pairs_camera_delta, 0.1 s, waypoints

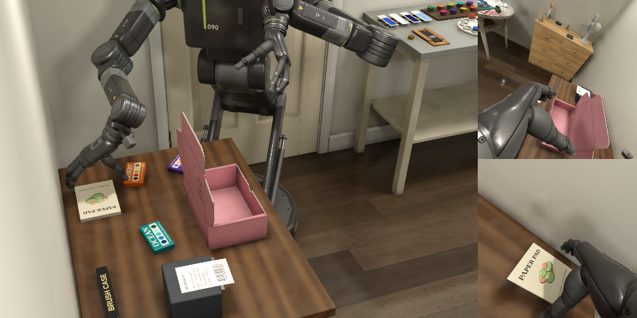R -374 68 1588, 0 82 57, -95 19 -26, 96, tips 15 -25 116, 21 118 116, 4 119 118, -13 120 114, -28 116 93. L 42 -202 1480, -66 74 -11, -71 -57 43, 96, tips 15 12 123, 21 -106 124, 4 -106 125, -13 -107 122, -28 -104 102. Base. Camera 1772, 0 -82 -57

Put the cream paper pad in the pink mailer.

R: position x=+0 y=+8 z=+6 rotation rx=-0.6 ry=+0.2 rz=-0.6 thumb thumb_x=+0 thumb_y=+0 thumb_z=+0 index index_x=+0 index_y=+1 index_z=+0 middle middle_x=+0 middle_y=+0 middle_z=+0 ring ring_x=+0 ring_y=+0 ring_z=+0 little little_x=+0 little_y=+0 little_z=+0 | L: position x=+0 y=+0 z=+0 rotation rx=-0.1 ry=+0.0 rz=+0.0 | base forward=+0 left=+0 turn_left=+0.0
